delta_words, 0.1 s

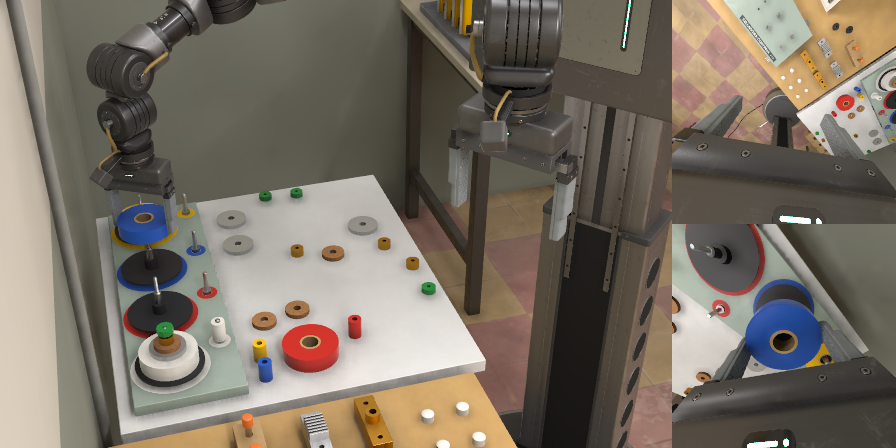R -357 916 1431, 0 100 0, -96 0 27, 91. L 172 573 903, 0 100 0, -80 0 60, 110. Base. Camera 1041, -1 54 84, 100 3 0

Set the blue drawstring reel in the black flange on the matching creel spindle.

R right 1 down 11 close 10 L right 0 B500500500
